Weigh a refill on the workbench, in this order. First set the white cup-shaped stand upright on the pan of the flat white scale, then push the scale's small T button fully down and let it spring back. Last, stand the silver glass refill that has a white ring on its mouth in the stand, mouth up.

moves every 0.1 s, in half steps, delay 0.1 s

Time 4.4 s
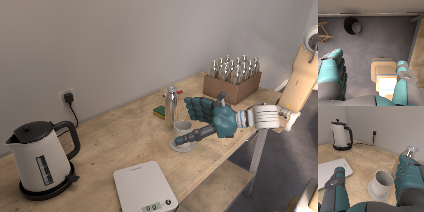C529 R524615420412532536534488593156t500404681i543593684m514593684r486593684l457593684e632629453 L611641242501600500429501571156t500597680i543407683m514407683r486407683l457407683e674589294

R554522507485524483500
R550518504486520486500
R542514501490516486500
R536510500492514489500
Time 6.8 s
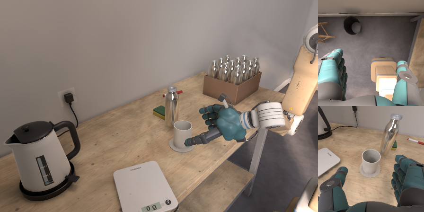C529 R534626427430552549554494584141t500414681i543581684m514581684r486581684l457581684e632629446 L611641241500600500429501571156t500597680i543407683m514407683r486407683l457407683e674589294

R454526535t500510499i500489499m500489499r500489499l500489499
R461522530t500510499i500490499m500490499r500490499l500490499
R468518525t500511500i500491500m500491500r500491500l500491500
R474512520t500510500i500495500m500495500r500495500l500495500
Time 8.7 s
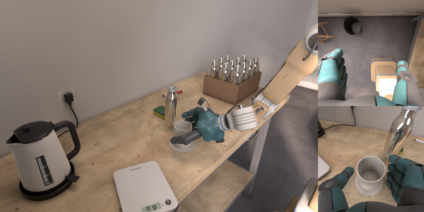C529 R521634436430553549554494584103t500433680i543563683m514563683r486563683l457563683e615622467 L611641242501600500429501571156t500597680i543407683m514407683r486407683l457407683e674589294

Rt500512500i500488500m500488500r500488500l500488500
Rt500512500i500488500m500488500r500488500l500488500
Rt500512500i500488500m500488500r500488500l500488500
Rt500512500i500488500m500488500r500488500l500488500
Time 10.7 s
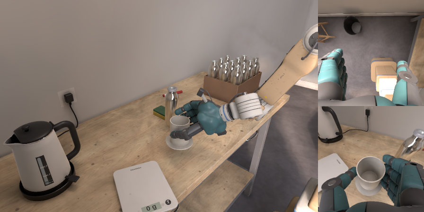C529 R516620422424553536539494592070t500448680i543544684m514544684r486544684l457544684e606621463 L611641242501600499429501571156t500597680i543407683m514407683r486407683l457407683e674589294

R455484416498466502500
R454490423498464502500
R452492437498462500500
R452494449500462500500
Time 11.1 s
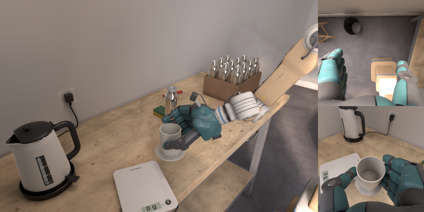C529 R505618405417553516515494599070t500448680i543544684m514544684r486544684l457544684e600620457 L611641241500600499429501571156t500597680i543407683m514407683r486407683l457407683e675590294

R452496458500462502500
R452496462498462502500
R454494462498464500500
R454494460498464500500
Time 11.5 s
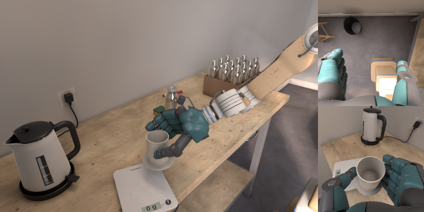C529 R494617395416553493488494599070t500448680i543544684m514544684r486544684l457544684e591613465 L611641242500600499429501571156t500597680i543407683m514407683r486407683l457407683e675590294

R458496461498464500500
R461500463500466500500
R469506469500468500500
R478514476498472502500
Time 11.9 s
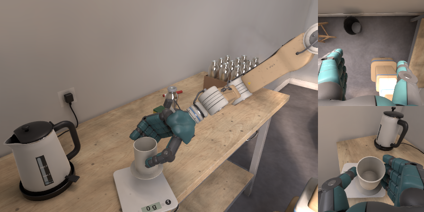C529 R484618385420554473464494593070t500448680i543544684m514544684r486544684l457544684e583605470 L611641242500600499429501571156t500597680i543407683m514407683r486407683l457407683e675590294

R486524484498482502500
R491530490500490500500
R497530493
R501526496500498500500
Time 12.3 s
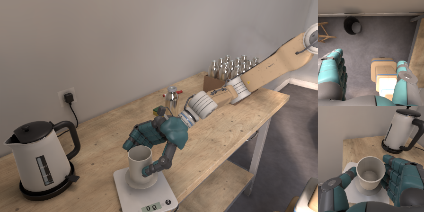C529 R481624382424553463453494588070t500448680i543544684m514544684r486544684l457544684e582604470 L611641242500600499429501571156t500597680i543407683m514407683r486407683l457407683e675590294

R504514501
hold
hold
hold
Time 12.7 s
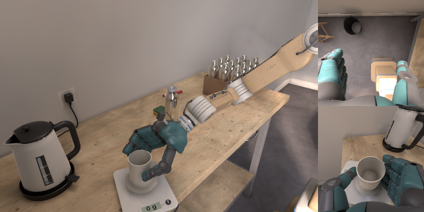C529 R481627381424553462452494588070t500448680i543544684m514544684r486544684l457544684e584605469 L611641242501600499429501571156t500597680i543407683m514407683r486407683l457407683e675590294

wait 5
R504496501
R504500501
R504504501
R504506501
R502504500
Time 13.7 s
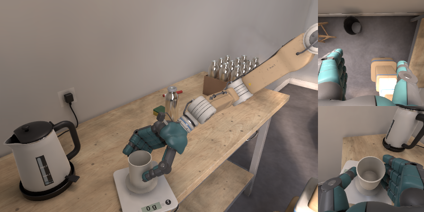C529 R481628381424553463452494588070t500448680i543544684m514544684r486544684l457544684e584606469 L611641242501600500429501571156t500597680i543407683m514407683r486407683l457407683e675590294

R502504500
R504502501
R504504501
R504502501
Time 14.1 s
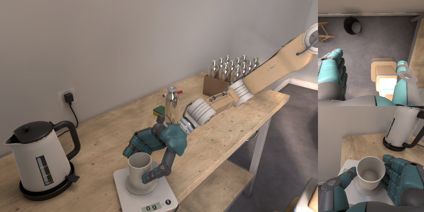C529 R481630382424553463452494588070t500448680i543544684m514544684r486544684l457544684e585607469 L611641242501600500429501571156t500597680i543407683m514407683r486407683l457407683e675590294

R504496501
hold
hold
hold
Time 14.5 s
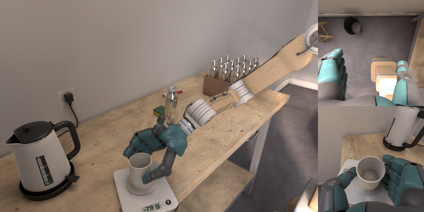C529 R481630381424553463452494588070t500448680i543544684m514544684r486544684l457544684e585607468 L611641242501600500429501571156t500597680i543407683m514407683r486407683l457407683e675590294

hold
hold
hold
Rt500507500i500497500m500497500r500497500l500497500
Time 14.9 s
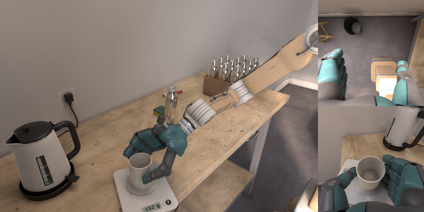C529 R481630381424553463452494588070t500448680i543544684m514544684r486544684l457544684e585607468 L611641242500600500429501571156t500597680i543407683m514407683r486407683l457407683e675590294

Rt500499500i500501500m500501500r500501500l500501500
hold
Rt500498500i500502500m500502500r500502500l500502500
Rt500498500i500502500m500502500r500502500l500502500
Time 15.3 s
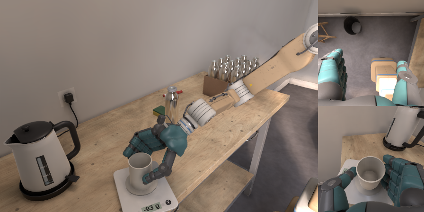C529 R481630381424553463452494588074t500446680i543546684m514546684r486546684l457546684e585607468 L611641242501600500429501571156t500597680i543407683m514407683r486407683l457407683e675590294

Rt500497500i500504500m500504500r500504500l500503500
Rt500495500i500507500m500507500r500507500l500507500
hold
Rt500498500
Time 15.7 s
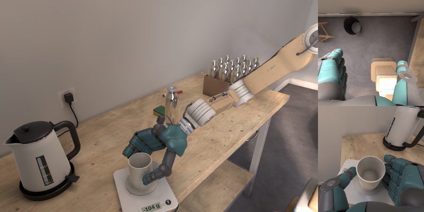C529 R481630381424554463452494588079t500444680i543549684m514549684r486549684l457549684e585607468 L611641242501600500429501571156t500597680i543407683m514407683r486407683l457407683e675590294

Rt500501500
R512492504t500496500i500506500m500506500r500506500l500506500
R524488512t500495500i500506500m500506500r500506500l500506500
R539486521
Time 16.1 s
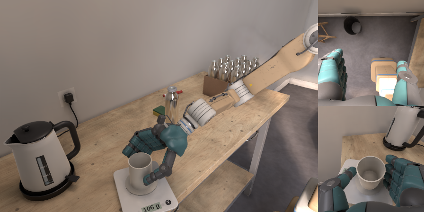C529 R482630382424553463453494588088t500442680i543555684m514555684r486555684l457555684e586606470 L611641242501600500429501571156t500597680i543407683m514407683r486407683l457407683e675590294

R552486527i500503500m500503500r500503500l500503500
R545488520504508499500
R530494503511520498500
R521498485515528496500
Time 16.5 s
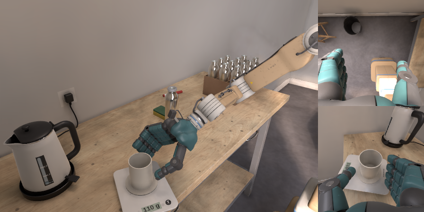C529 R490628387424554465454493589095t500438680i543559684m514559684r486559684l457559684e589606476 L611640242501600500429501571156t500597680i543407683m514407683r486407683l457407683e675590293

R524500480517532497500
R528498478517532497500
R532498477519532495500
R534498475519532495500
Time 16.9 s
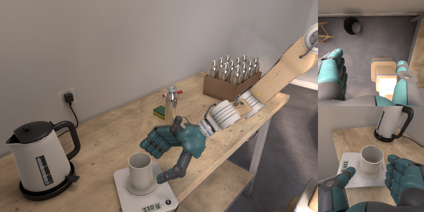C529 R495629384420559488474484595095t500438680i543559684m514559684r486559684l457559684e594617455 L611641241501600500429501571156t500597680i543407683m514407683r486407683l457407683e675589293

R537500472519534495500
R535502469517532497500
R531504469517530497500
R529506474517528497500
